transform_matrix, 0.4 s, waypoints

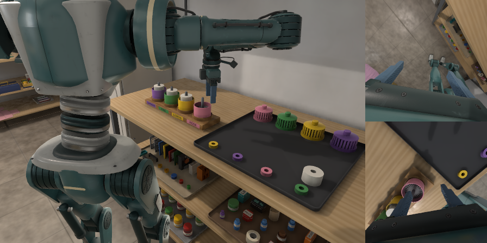R 356 -331 144, 0 0 -100, -96 -28 0, 72. L 302 284 257, 0 0 -100, 0 -100 0, 110. Base. Camera -576 -379 502, 88 16 -45, 16 -99 -2
right matrix: 0.285 -0.959 0.002 0.356 -0.959 -0.285 -0.002 -0.331 0.002 -0.002 -1.000 0.144; gripper: 0.072
left matrix: 1.000 -0.001 -0.001 0.302 -0.001 -1.000 -0.001 0.284 -0.001 0.001 -1.000 0.257; gripper: 0.110
base: 0.000 0.000 0.000

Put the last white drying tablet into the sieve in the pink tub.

right matrix: 0.284 -0.959 0.000 0.254 -0.959 -0.284 -0.004 -0.439 0.004 0.001 -1.000 0.122
left matrix: 1.000 -0.001 0.000 0.302 -0.001 -1.000 0.000 0.284 0.000 0.000 -1.000 0.257
